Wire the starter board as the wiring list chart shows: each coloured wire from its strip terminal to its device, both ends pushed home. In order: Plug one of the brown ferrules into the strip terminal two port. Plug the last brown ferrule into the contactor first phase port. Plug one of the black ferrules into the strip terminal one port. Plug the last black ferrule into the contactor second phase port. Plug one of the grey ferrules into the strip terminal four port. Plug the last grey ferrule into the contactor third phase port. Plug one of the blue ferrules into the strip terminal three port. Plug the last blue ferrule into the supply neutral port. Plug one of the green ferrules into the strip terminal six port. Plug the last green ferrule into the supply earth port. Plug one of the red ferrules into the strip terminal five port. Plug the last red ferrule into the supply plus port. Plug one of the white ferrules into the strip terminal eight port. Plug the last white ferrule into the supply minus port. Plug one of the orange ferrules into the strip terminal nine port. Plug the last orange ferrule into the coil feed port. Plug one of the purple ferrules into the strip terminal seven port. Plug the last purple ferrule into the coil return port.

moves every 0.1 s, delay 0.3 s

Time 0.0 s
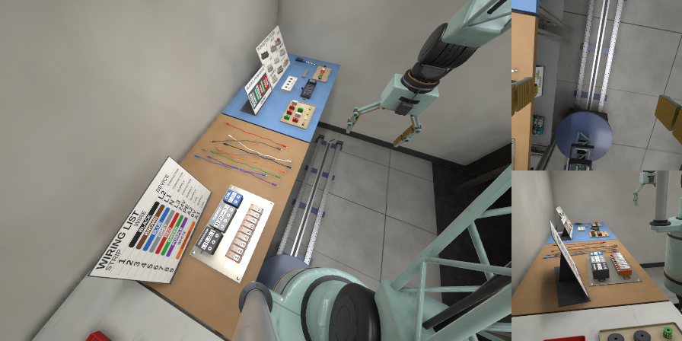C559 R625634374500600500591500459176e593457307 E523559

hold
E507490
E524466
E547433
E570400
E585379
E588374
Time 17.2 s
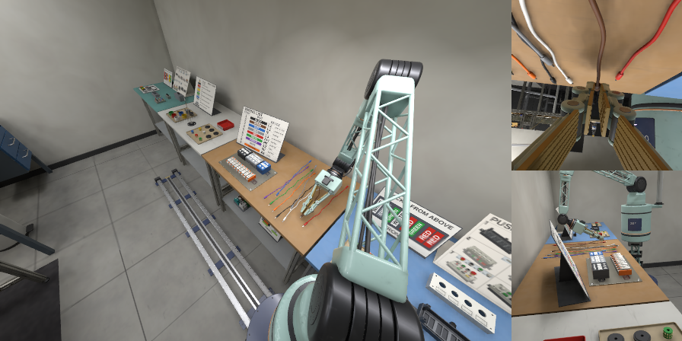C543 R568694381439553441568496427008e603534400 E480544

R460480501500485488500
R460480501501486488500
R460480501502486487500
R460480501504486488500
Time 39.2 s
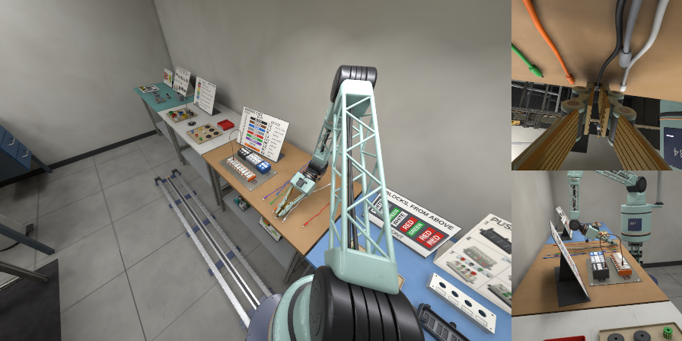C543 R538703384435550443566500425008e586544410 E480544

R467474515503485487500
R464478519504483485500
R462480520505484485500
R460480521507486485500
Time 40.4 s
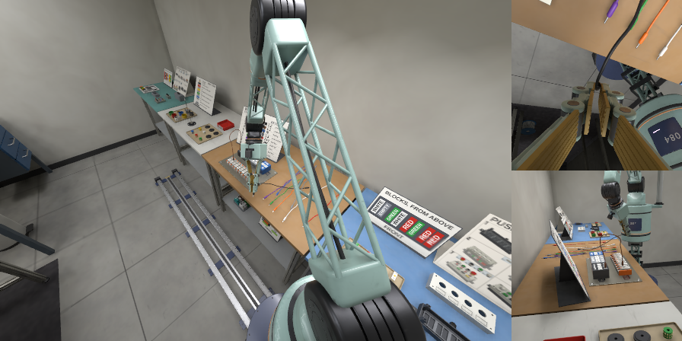C543 R495673406504585447586470459008e507501386 E480544

R451479535522497490500
R462490543521500492500
R474501553520503493500
R485512561520506494500
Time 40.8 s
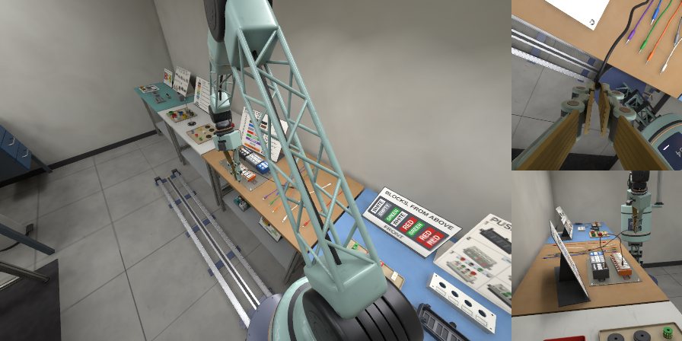C543 R470661421526593476583465456008e487495372 E480544

R491518566521507495500
R493521567522507496500
R493521567523507497500
R488521566523506498500
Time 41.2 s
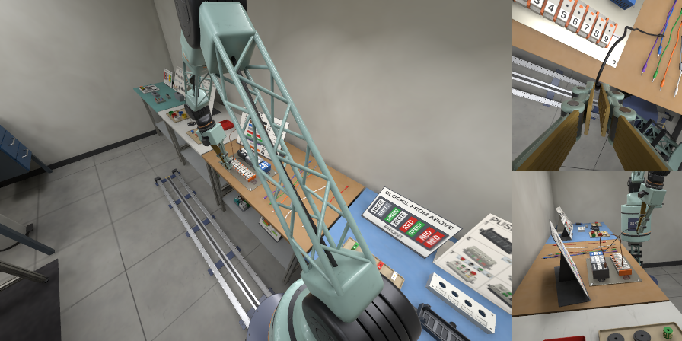C543 R462662441534594494577469444008e478503374 E480544

R484521563523505499500
R484523558520504500500
R488524551517502501500
R497526540512500502500
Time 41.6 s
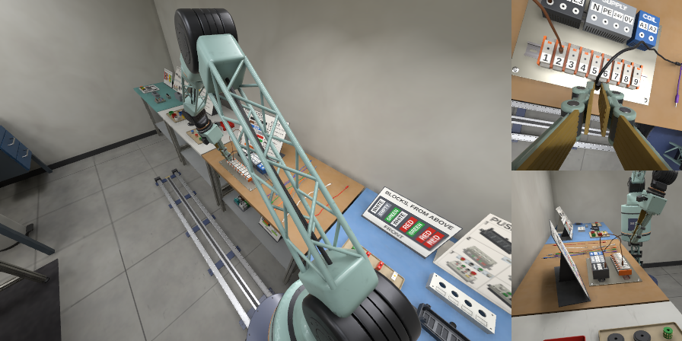C543 R458670469539591515568483429008e471518381 E480544

R505526528
R508521516
R506515507
R503508502
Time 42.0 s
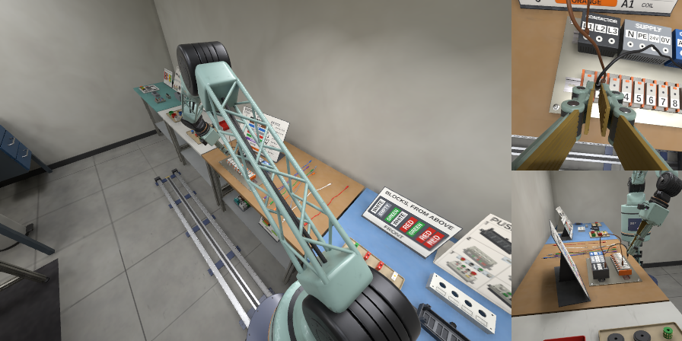C543 R453680488539587529564496424008e468532387 E480544

hold
hold
hold
hold
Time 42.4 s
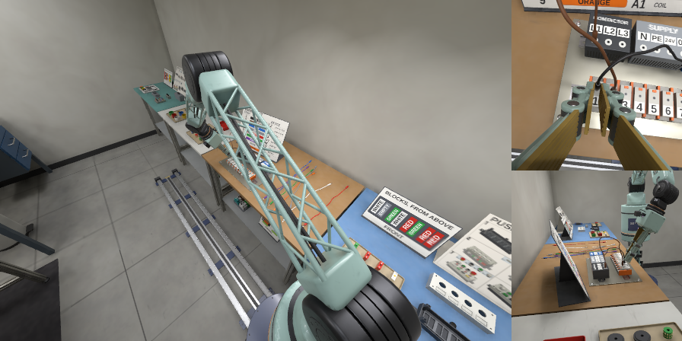C543 R455685491538587531566498424008e469534389 E480544

hold
hold
hold
hold
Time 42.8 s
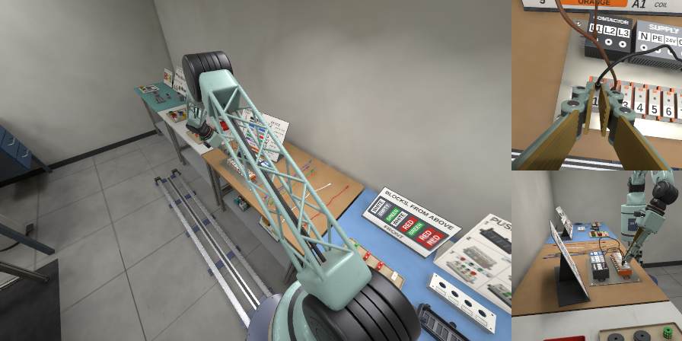C543 R455685491538587531566498424008e469534389 E480544

hold
hold
R501502500501500499500
R502504500502500499500
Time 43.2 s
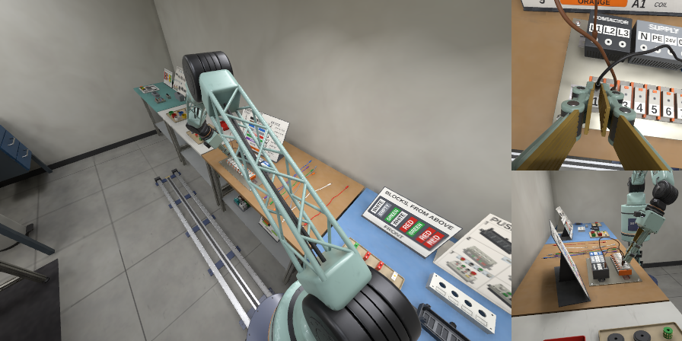C543 R455685491538587531565498424008e469534389 E480544

R501505500
R501505499
R500505499501500500500
R500505500
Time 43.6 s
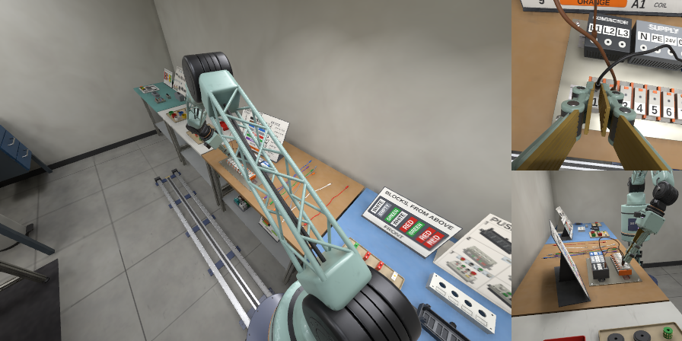C543 R455687491539586533565499424008e468534389 E480544

R500505500
R500506500
R500507500
R500508500
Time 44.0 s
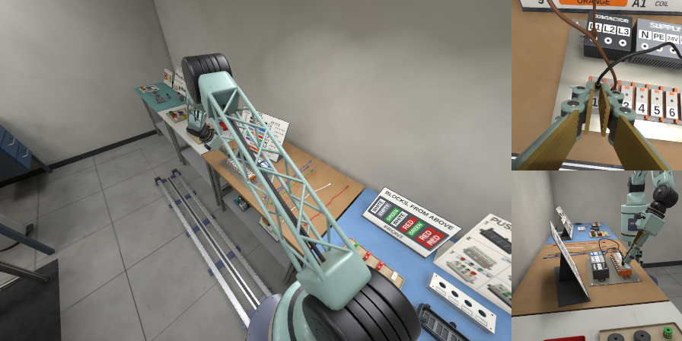C543 R455688491539586534566500424008e468535389 E480544

R501509500
R501508499
R501510499
R500512499
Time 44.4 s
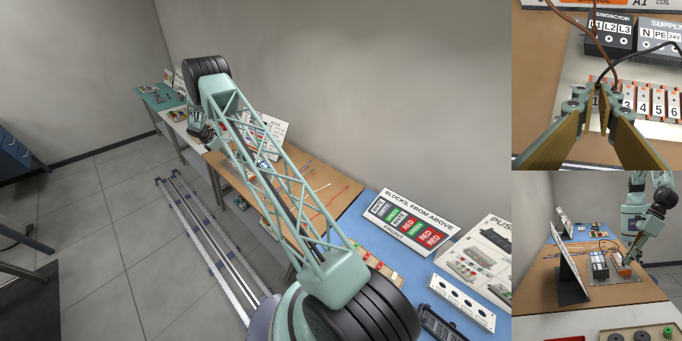C543 R455690491539586534565500424008e467537389 E480544

R501513499
R501513500
R501511500498500501500
hold
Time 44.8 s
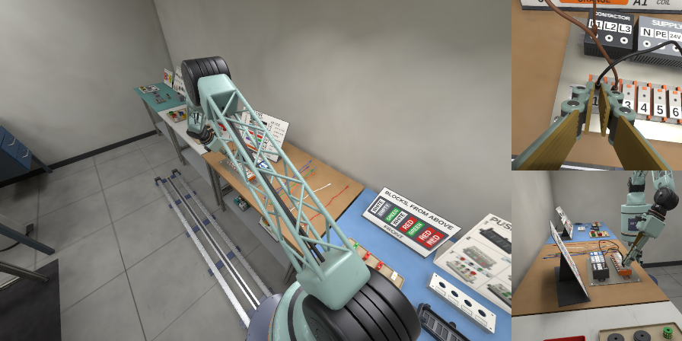C543 R455691491540585534565500424008e467538390 E480544

hold
hold
hold
hold
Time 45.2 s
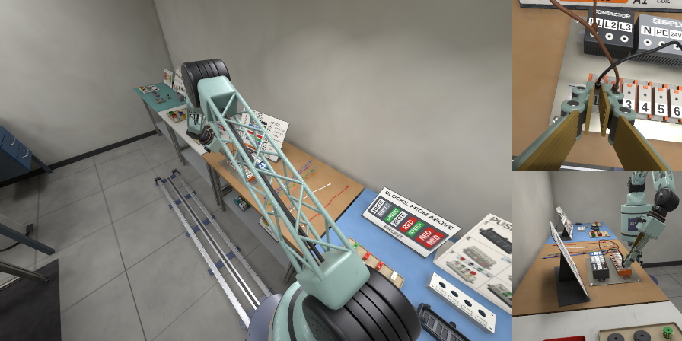C543 R455691491540585534565499424008e466539390 E480544

hold
hold
R501505499
R500501500498500501510
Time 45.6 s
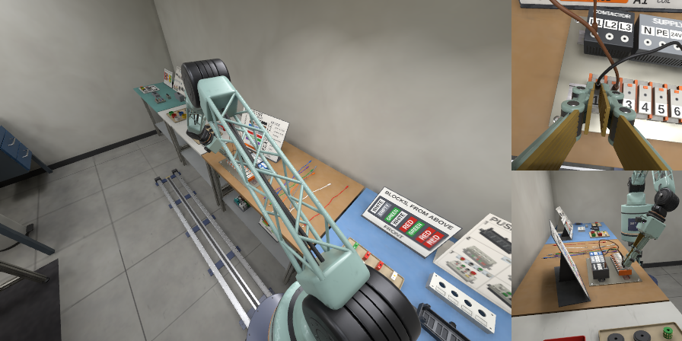C543 R455692491540585534565500424008e466538390 E480544

R500500500
R500500500499500501500
hold
R499499499
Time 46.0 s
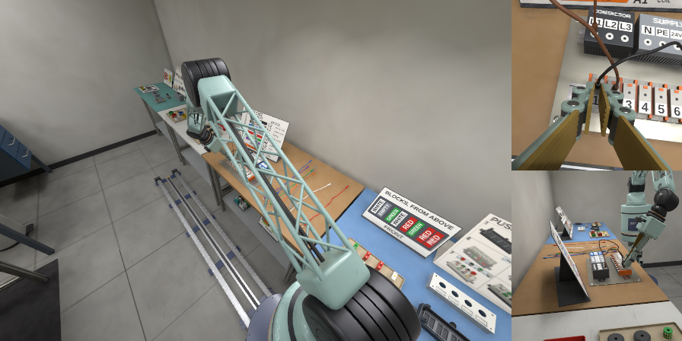C543 R455691491540585533565499424008e467538390 E480544

R497494498
R494487495
R490476491
R486467488
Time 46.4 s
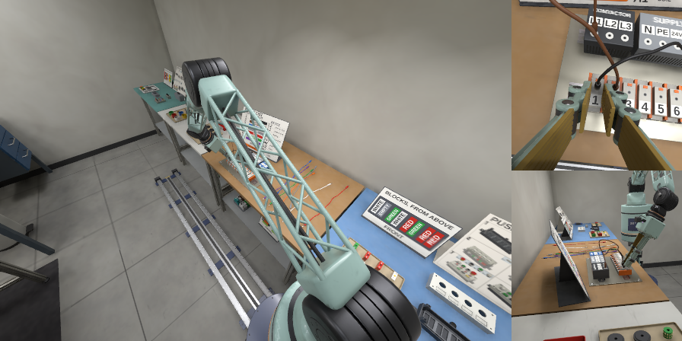C543 R455691490539586533565499424018e467537389 E480544

R486461485498499499500
R490460481496497497500
R499462475491491495500
R510465468485485492500
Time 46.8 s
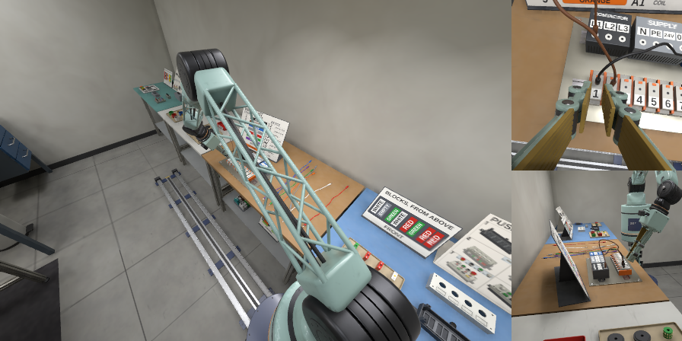C543 R450678486539586533566499425018e466527384 E480544

R524472466479481490500
R534482467475478489500
R543494472473478490500
R548504477472479491500
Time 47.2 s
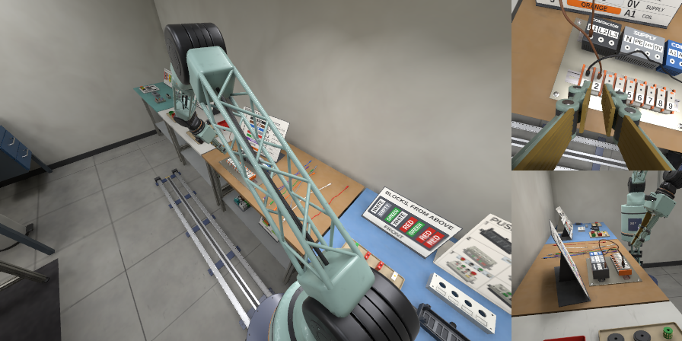C543 R451665475540587528577484438018e469513376 E480544

R553513482470480493500
R555517485470480496500
R556518486470481499500
R556518486470481501500
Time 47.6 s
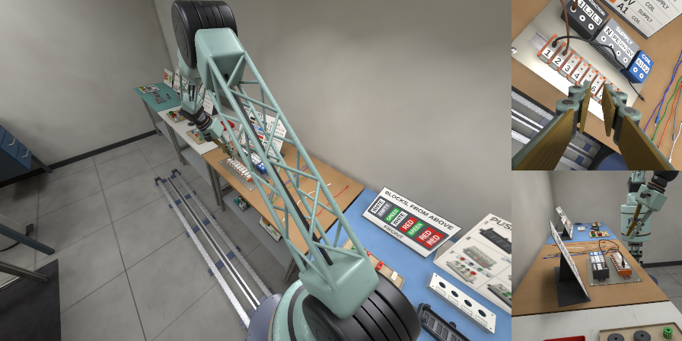C543 R469663464545589511588458477018e478510380 E480544

R556519486470481504500
R557520486471482507500
R556519486472483510500
R553522486474484512500
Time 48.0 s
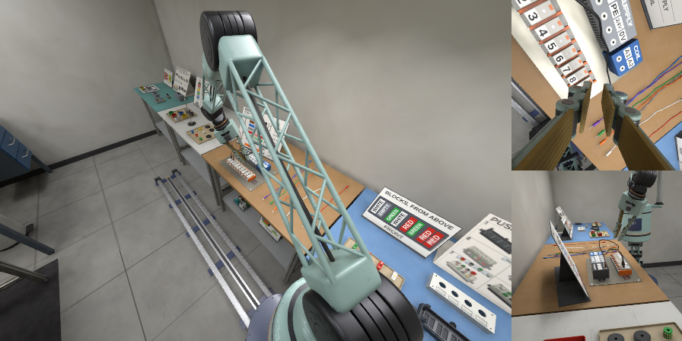C543 R492670457545588487588458522018e491516391 E480544

R547526487478486512500
R535530489485490509500
R521532493491494505500
R509527496496497502500
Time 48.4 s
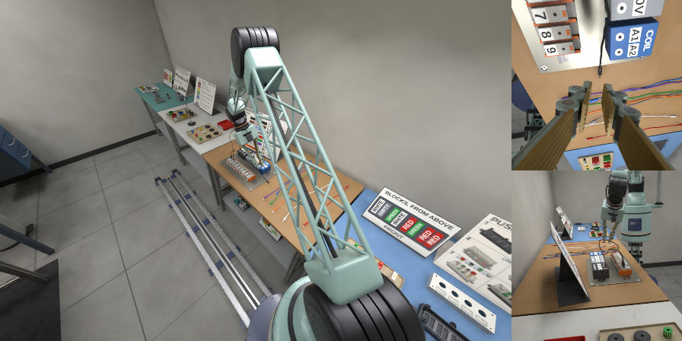C543 R516680451536585462581491558018e508525402 E480544

R503519498
R501509499
hold
hold
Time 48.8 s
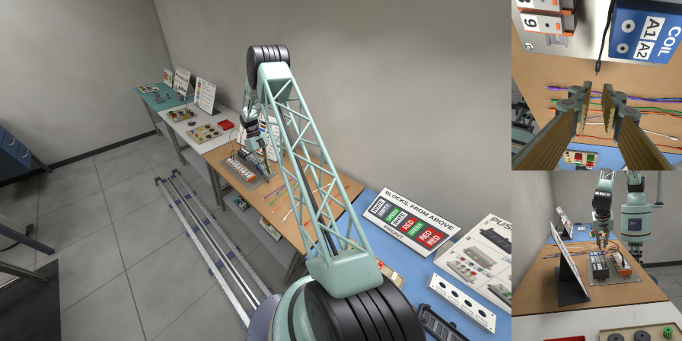C543 R522691448534583456578501563018e512534407 E480544

R500501499
R500509499
R500517498499501499500
R500524497
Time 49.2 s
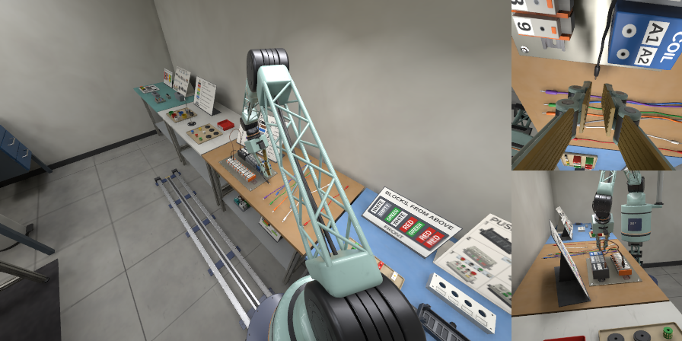C543 R522692448534584457578500563018e512534407 E480544

R500526496499500499500
R500520497
R500513499
hold
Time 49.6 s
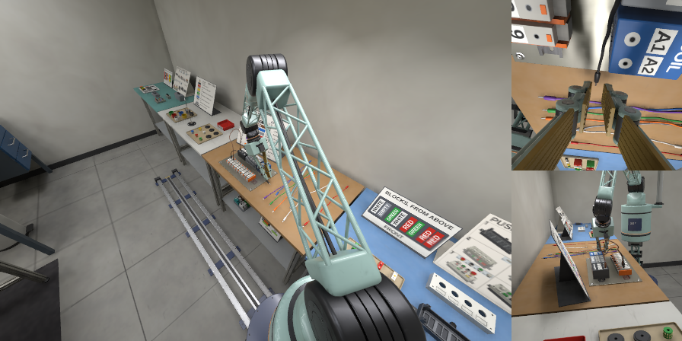C543 R522699447535583456579500562018e511542410 E480544

hold
R500500500500500500500
R500500500500500500482
hold
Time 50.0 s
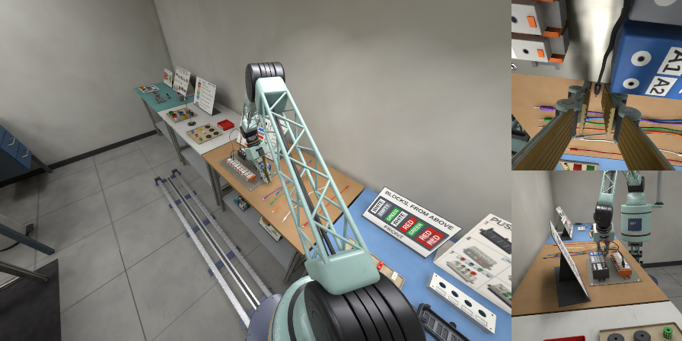C543 R522704447535582456578500562018e511544410 E480544

hold
hold
hold
hold
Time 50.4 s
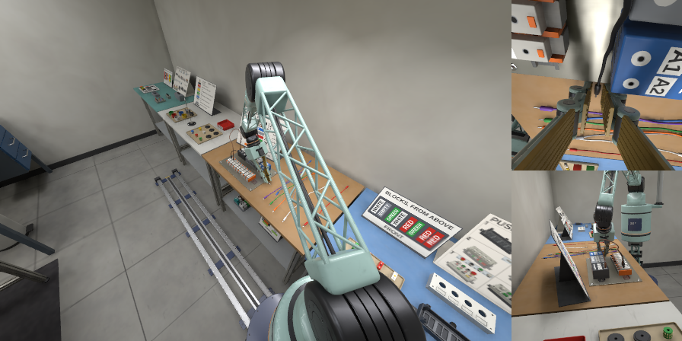C543 R522704447535582456578500562009e511544411 E480544

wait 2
R501494499
R501486499500500501500
R499476501500502507500
R496470505501504515500
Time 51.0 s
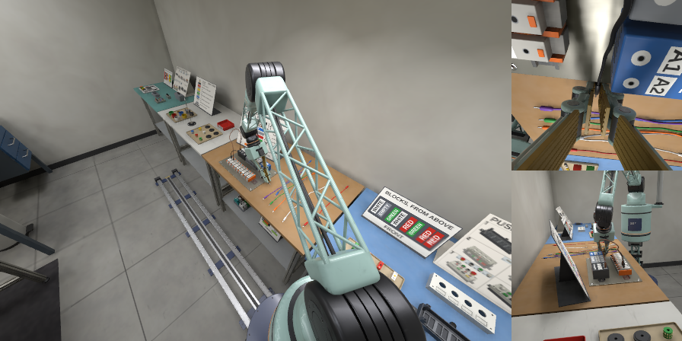C543 R523703446535582456578500562008e511543410 E480544

R491471513502506526500
R485473520504508535500
R483477525507509538500
R483478526510509537500
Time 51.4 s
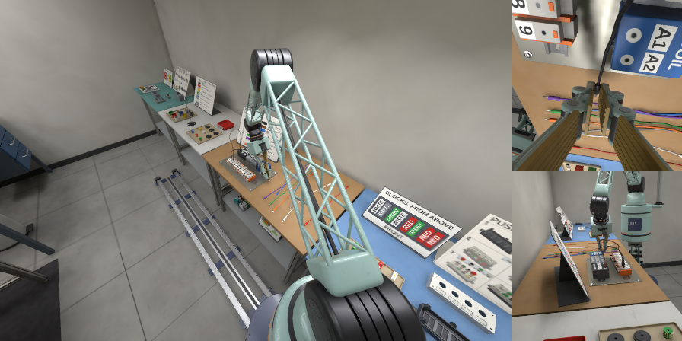C543 R520691450513590458579517559008e520530407 E480544

R483480526513509535500
R483480527516508531500
R483480527518509527500
R483479527519509524500
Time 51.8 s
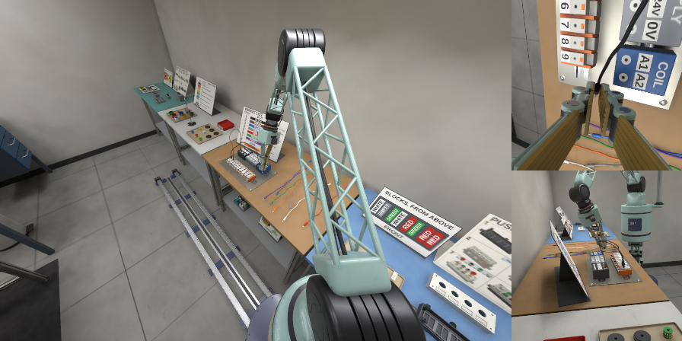C543 R513683459471591469571542556008e541520404 E480544

R484480526520509519500
R484480526521508514500
R484480526521508510500
R485482526521508505500
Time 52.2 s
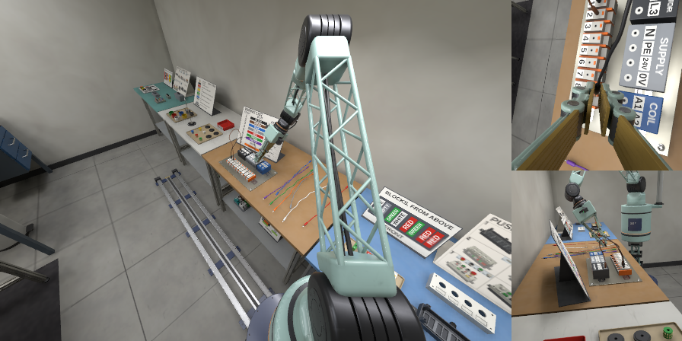C543 R505675470442581496563548561008e552513400 E480544

R485481525520508502500
R484481524520507499500
R484482525519506495500
R484483525518506493500
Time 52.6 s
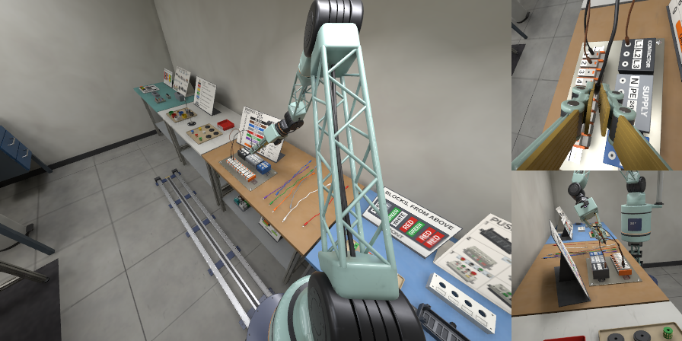C543 R499667481436573525566535567008e551506396 E480544

R482489526516506492500
R481500528514506491500
R480520528510504492500
R480539525506503496500
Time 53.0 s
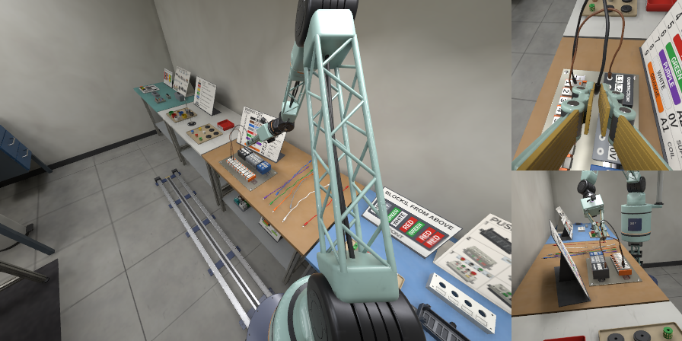C543 R491660493446569548573510567008e541500392 E480544

R483547520504502499500
R487545514
R493533509
R497521504
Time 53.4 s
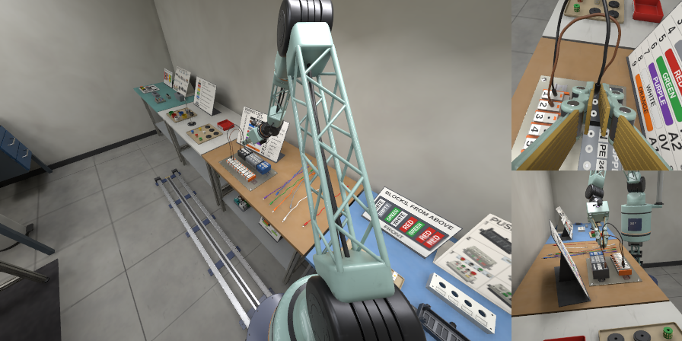C543 R484676502451569554575502566008e532512399 E480544

R499511501
hold
hold
hold
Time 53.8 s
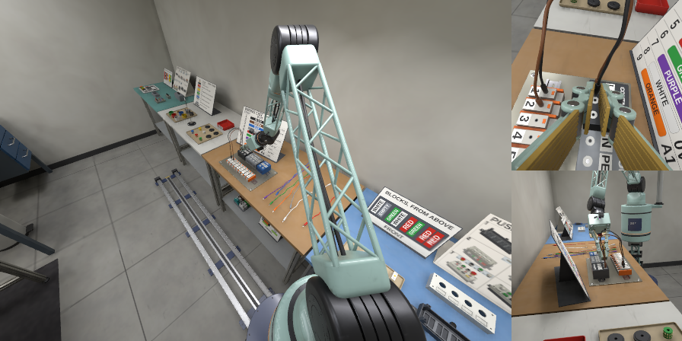C543 R483683504451568555576501565008e530521404 E480544

hold
R500501499501500499500
R500503499503500497500
R500505499
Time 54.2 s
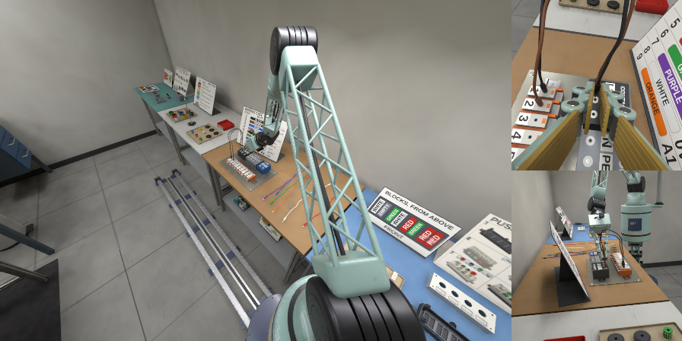C543 R482683504452568555576501565008e530521404 E480544

R500506499
R500506499
R500506500
R500506500
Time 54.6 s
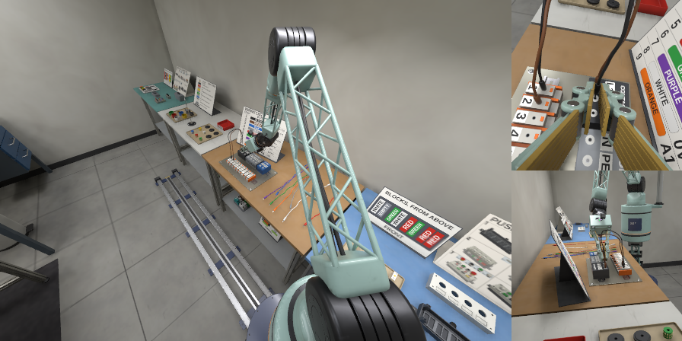C543 R482685504453567557576497565008e529522404 E480544

R500505500
R500506499
R500508499
R500509499
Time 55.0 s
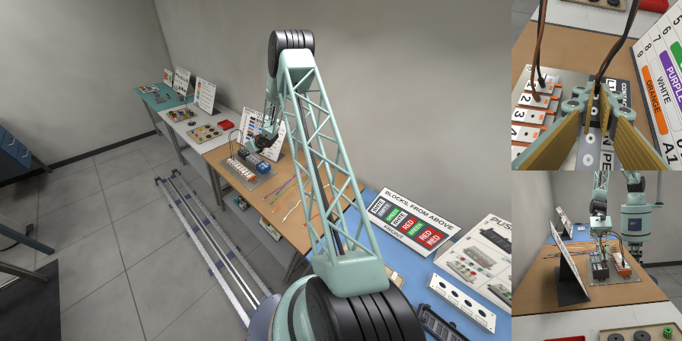C543 R482687504453567557576497565008e528523405 E480544

R500508499
R500509499499500499500
R500511499
R500513499
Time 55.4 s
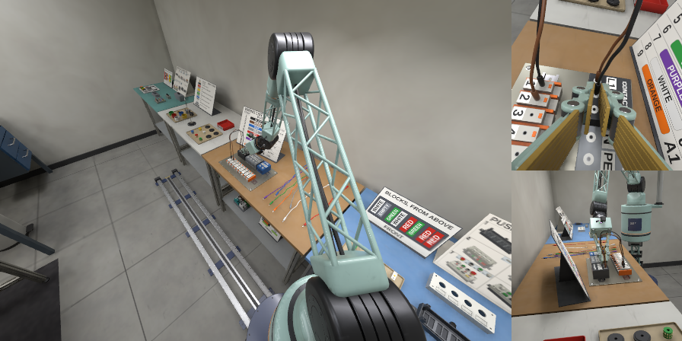C543 R483688504453566558576497565008e529525406 E480544

R500513500
R500513499
hold
hold
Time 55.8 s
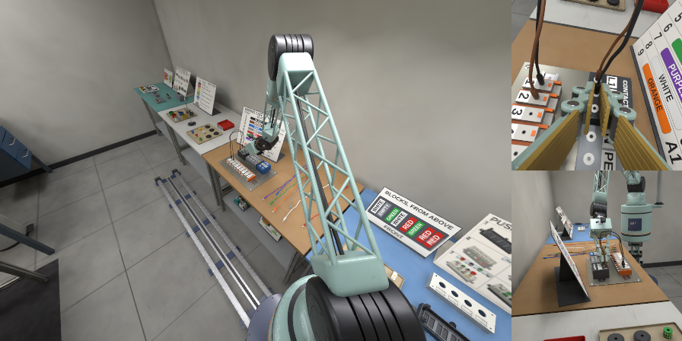C543 R482689504453566558576497565008e529526407 E480544

R499506500
R499501500498500498510
R499500500
R500500500500500499500
